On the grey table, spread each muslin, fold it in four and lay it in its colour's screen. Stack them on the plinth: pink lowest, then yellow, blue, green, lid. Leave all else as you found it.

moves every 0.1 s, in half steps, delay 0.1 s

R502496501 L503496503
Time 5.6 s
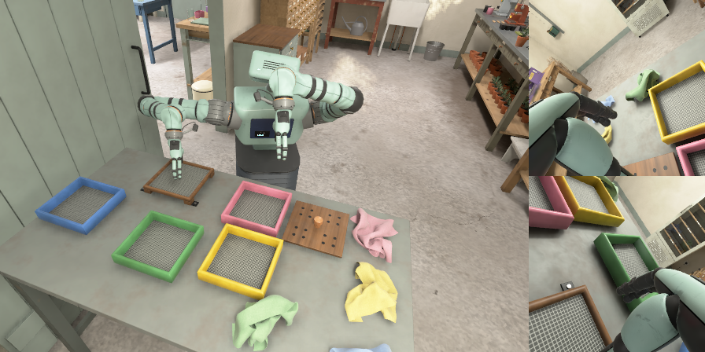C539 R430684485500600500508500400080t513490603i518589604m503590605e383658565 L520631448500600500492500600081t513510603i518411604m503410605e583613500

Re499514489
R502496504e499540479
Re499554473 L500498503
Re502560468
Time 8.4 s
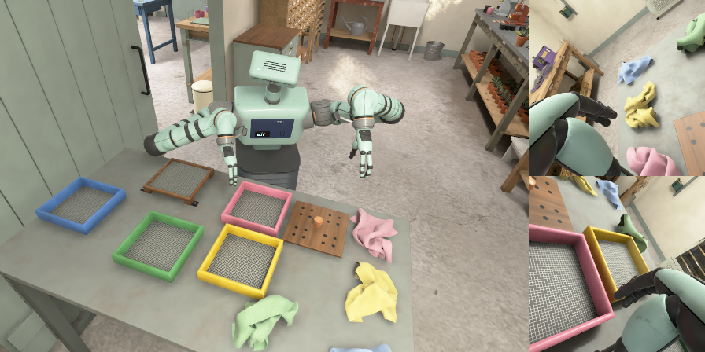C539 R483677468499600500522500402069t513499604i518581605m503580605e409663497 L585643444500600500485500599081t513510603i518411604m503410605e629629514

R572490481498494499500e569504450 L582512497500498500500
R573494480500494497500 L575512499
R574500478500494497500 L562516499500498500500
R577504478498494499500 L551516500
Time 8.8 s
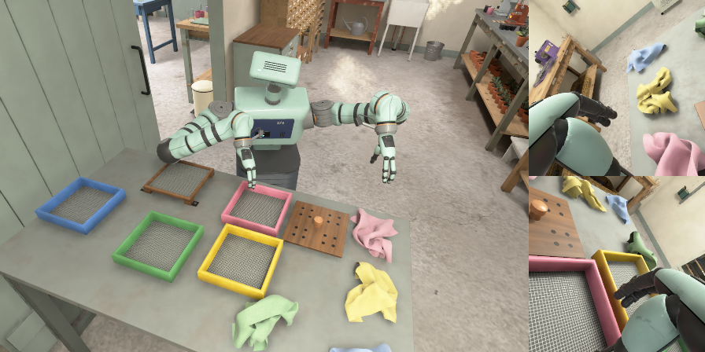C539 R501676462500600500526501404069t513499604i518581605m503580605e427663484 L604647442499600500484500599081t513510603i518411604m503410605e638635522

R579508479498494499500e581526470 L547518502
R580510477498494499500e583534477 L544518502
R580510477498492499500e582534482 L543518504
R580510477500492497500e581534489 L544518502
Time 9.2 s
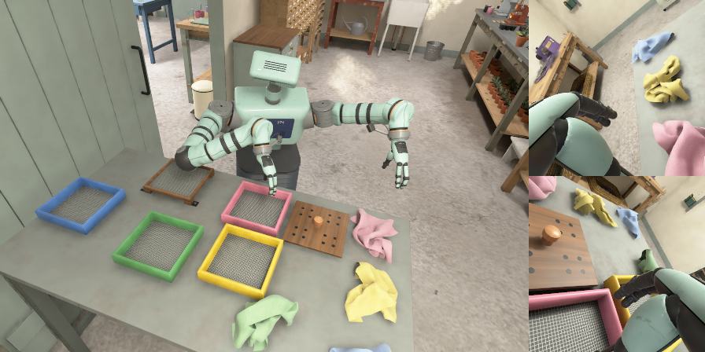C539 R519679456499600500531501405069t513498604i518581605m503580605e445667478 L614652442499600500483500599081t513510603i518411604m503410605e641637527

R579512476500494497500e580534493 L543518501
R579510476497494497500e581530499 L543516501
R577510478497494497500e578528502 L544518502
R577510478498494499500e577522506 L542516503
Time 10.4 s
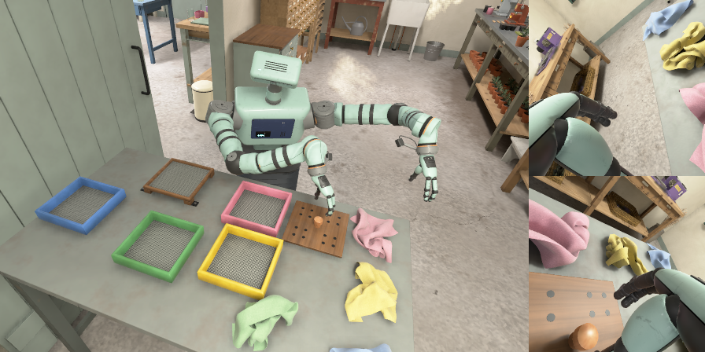C539 R562686442499600500542501409069t513498604i518581605m503580605e486670481 L639663442499600500483500599081t513510603i518411604m503410605e646642535

hold
hold
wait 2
R495494503 L495492503
hold
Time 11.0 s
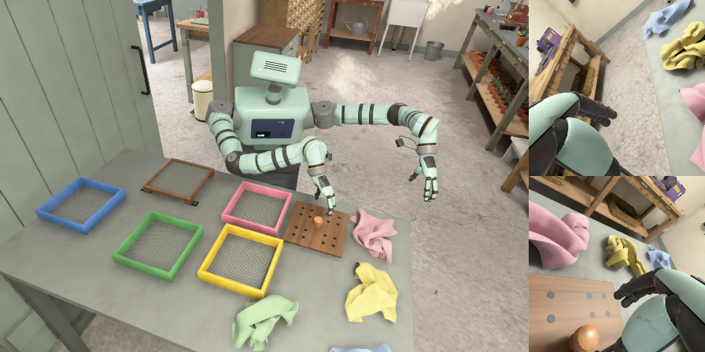C539 R562685442499600500542500409069t513498604i518581605m503580605e485670481 L639663442499600500483500599081t513510603i518411604m503410605e646642535

R497494503
L497496503
hold
R497498503t500502500i500498500m500498500
R494510498t500505500i500495500m500495500
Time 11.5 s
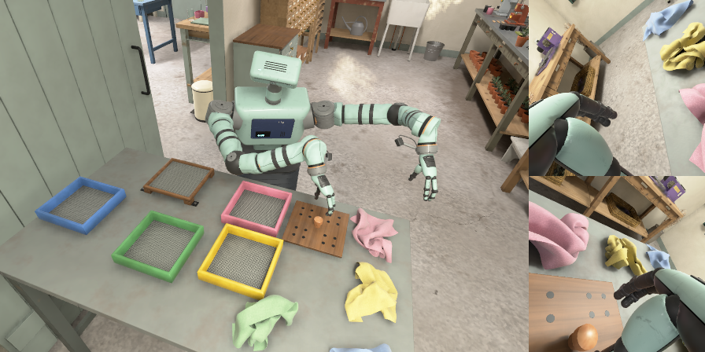C539 R562685442499600500542500409069t513498604i518581605m503580605e485670481 L639663442499600500483500599081t513510603i518411604m503410605e646642535

R492524491t500505500
R490540487498500499500t500505500i500495500m500495500
R489550486t500504500i500498500m500499500
R492548491t500513500i500492500m500495500
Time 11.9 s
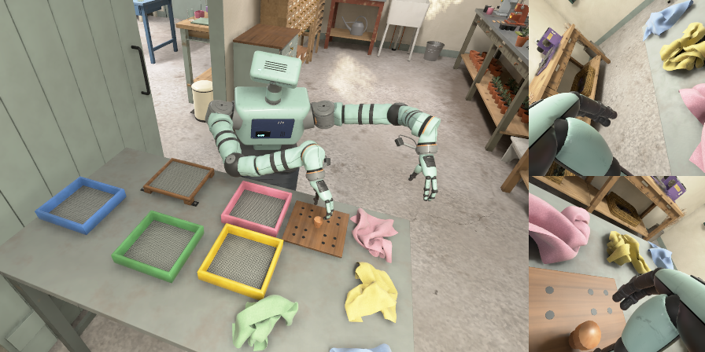C539 R561691440500600500542500409060t513503604i518576605m504576605e484673481 L639663442499600500483500599081t513510603i518411604m503410605e646642535

R496540499t500503500i500498500m500499500
R497536503t500498500
R497536503i500503500
R499528502t500496500i500502500
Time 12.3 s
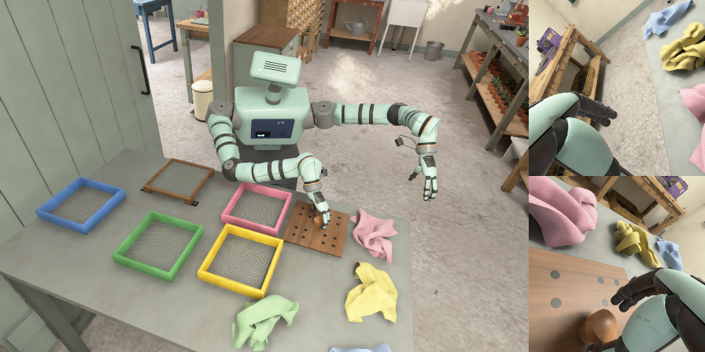C539 R560701439500600500542500409051t513509605i518572605m504573605e482679482 L639663442499600500483500599081t513510603i518411604m503410605e646642535

R499518502
R497508503
hold
hold
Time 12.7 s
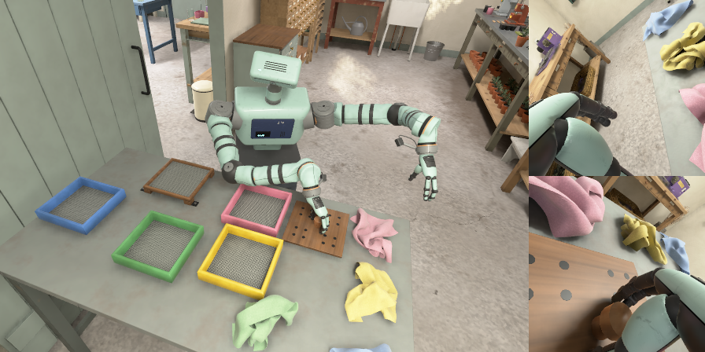C539 R560706439500600499542500409055t513505605i518574605m504574605e481682482 L639663442499600500483500599081t513510603i518411604m503410605e646642535

R499496502501500498500t500502500i500498500m500498500
R497496500t500508500i500493500m500492500
Rt500512500i500488500m500488500
Rt500511500i500488500m500488500
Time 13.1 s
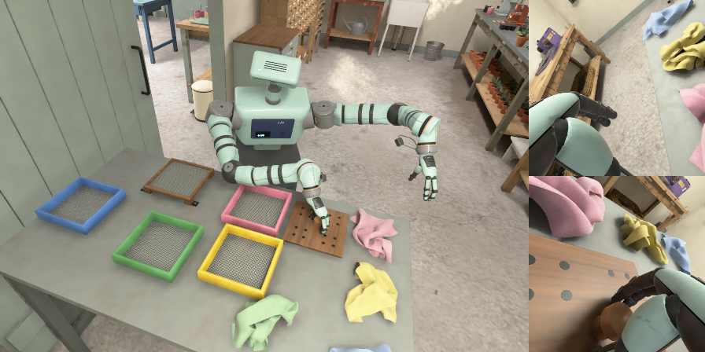C539 R560706439500600500542500409052t513507605i518572605m504571605e481682482 L639663442499600500483500599081t513510603i518411604m503410605e646642535

R497496503t500511500i500488500m500488500
Rt500510500i500492500
Rt500506500i500494500
Rt500501499i500498499m500499499
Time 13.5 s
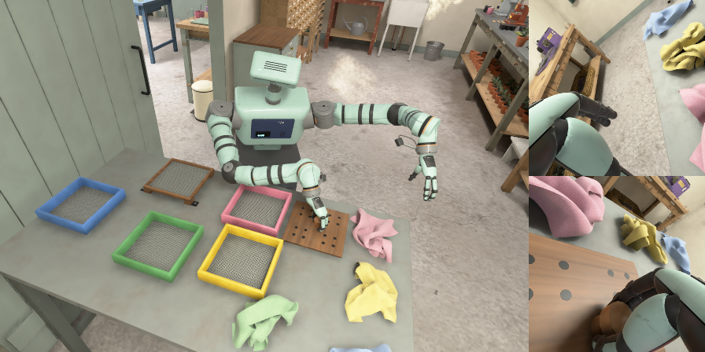C539 R560706439500600500542500409023t513521605i518557606m504556605e481682482 L639663442499600500483500599081t513510603i518411604m503410605e646642535

Rt501509497i500493498m500498499
Rt502520492i499487495m500494497
Rt503527489i499482493m500492497
hold
Rt503525490i499480492m500493498
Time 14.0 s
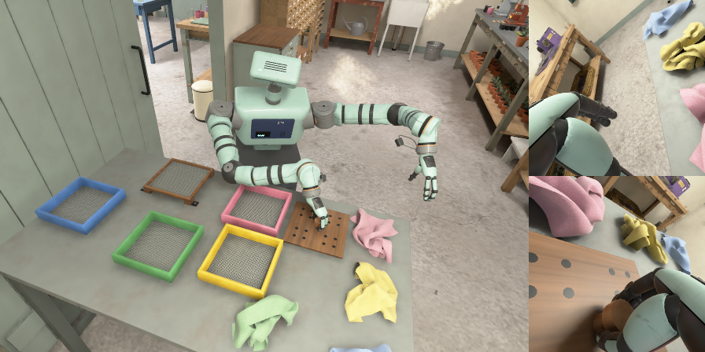C539 R560707439501600500542500409015t512525603i517554605m503552603e481682482 L639663442499600500483500599081t513510603i518411604m503410605e646642535

Ri500479492
Ri500479492
Rt503523491i501481493m501495498
Rt502520493i497485495m501497499
Rt503518494i498486495
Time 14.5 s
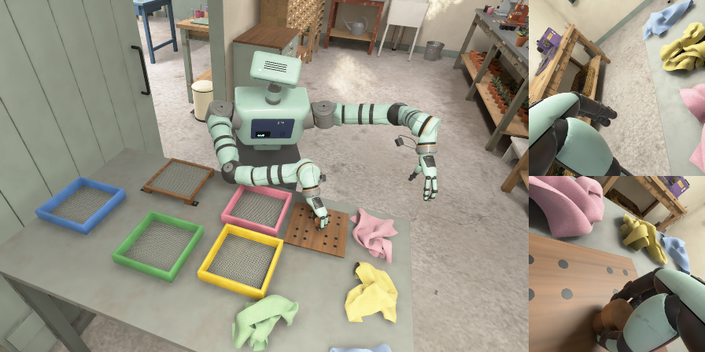C539 R560706439501600500541499409014t512525603i519554605m503550604e481682482 L639663442499600500483500599081t513510603i518411604m503410605e646642535

R497494503t502517494
Rt502515495i498487496m500498499
Rt501509498i499491498m500499500
Rt501508498i500490497m500500499
Rm501500500
hold
R499494504t502515496i499487496m500498500
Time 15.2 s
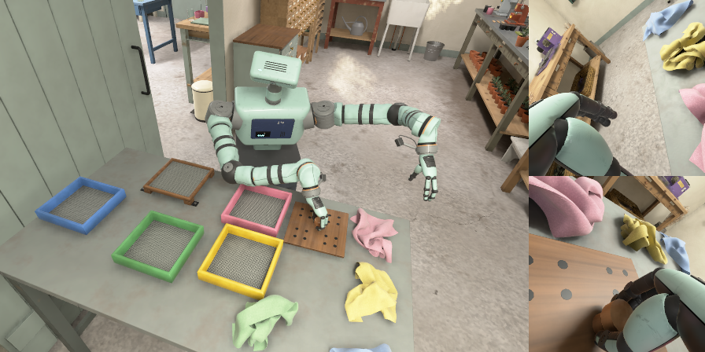C539 R560706439501600500542500409016t513524604i518554605m504551604e481682482 L639663442499600500483500599081t513510603i518411604m503410605e646642535

R499490504502500501500t503519494i498485495m500496499
R497486503
R497484503t503521493i499482494m500494498
R497480503t503522492i500481493
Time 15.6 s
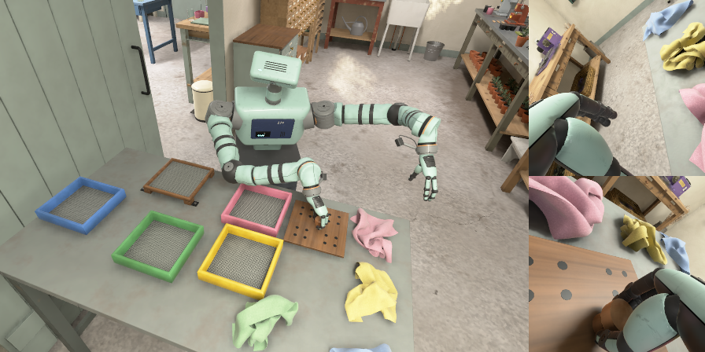C539 R560705439500600501542500409015t513525604i517554605m504551604e482682482 L639663442499600500483500599081t513510603i518411604m503410605e646642535

R497480503t503525490i499479492m500493497
R499480502t504528488i498478490m500493497
R497478500
R497480503
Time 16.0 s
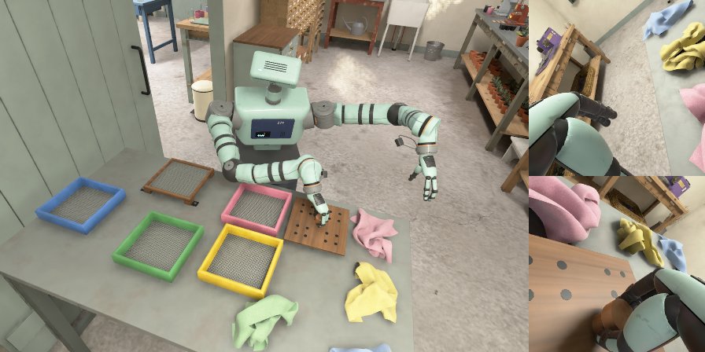C539 R560701439500600501542501409014t514525604i513554605m503549604e482679482 L639663442499600500483500599081t513510603i518411604m503410605e646642535

R497484503
Rt501527488
hold
R497494503t500526489
hold
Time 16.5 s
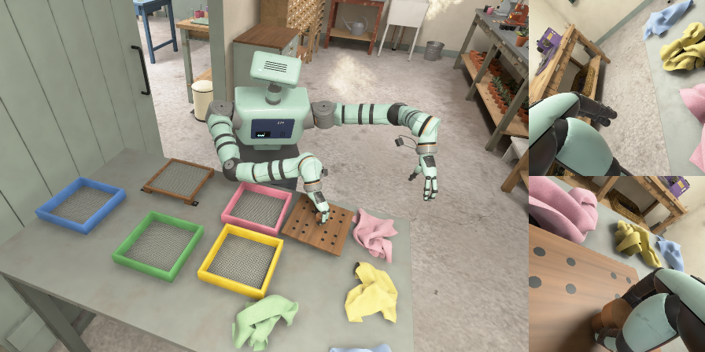C539 R560700439500600501542501409013t515525604i513554605m503549604e482679482 L639663442499600500483500599081t513510603i518411604m503410605e646642535

hold
R497474503t499525489m501495497
R496452502
R496432502t498525490
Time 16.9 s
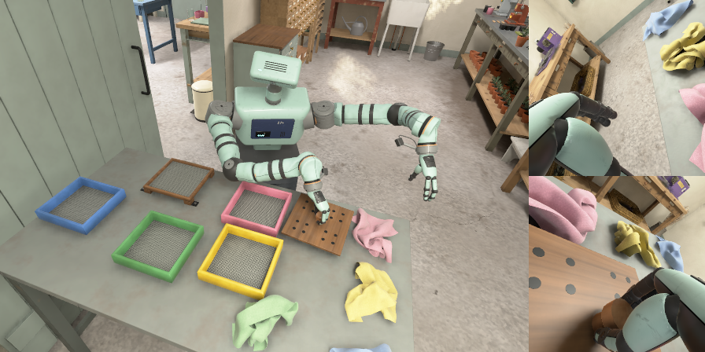C539 R560697439500600501542501409014t514525604i513554605m503549604e483676481 L639663442499600500483500599081t513510603i518411604m503410605e646642535

R492420504
R475432508497502500500t500526489i503477490
R453454513497506500500
R431472516500510500500
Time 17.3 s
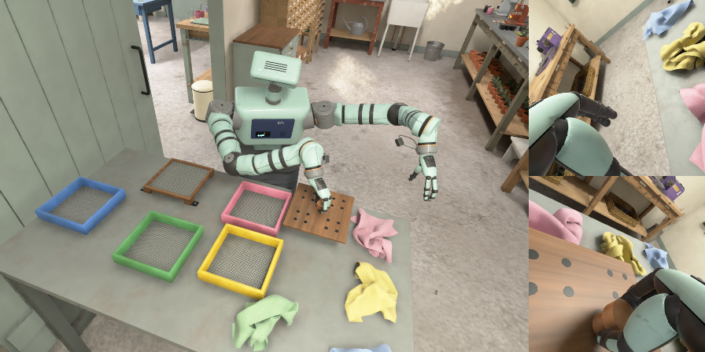C539 R558684439500600500541500409014t511525604i515554605m503549604e483670480 L639663442499600500483500599081t513510603i518411604m503410605e646642535

R419486517500512500500t504525490i498479491
R414492520502512501500
R414492520502514501500t511522492i497481492
R414492520502514501500
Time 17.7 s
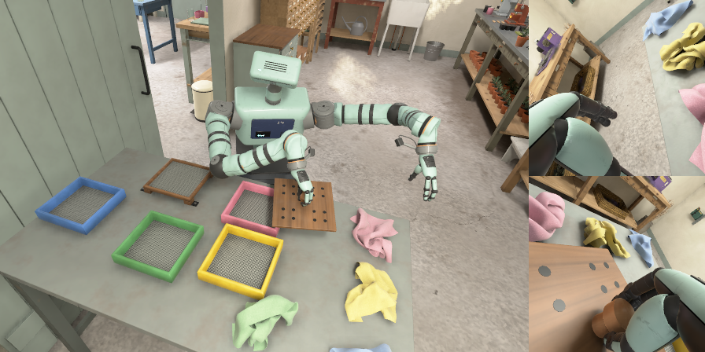C539 R542681443500600499534499406010t505528602i516553605m504547603e469673477 L638663442499600500483500599081t513510603i518411604m503410605e646642535

R416494522502514501500t506513494i502491497m500496500
R414496520502512501500t505510496i501494498m500497500
R417496520503512503500t503489505i501509504m500505503
R446496513t502489505i500509504
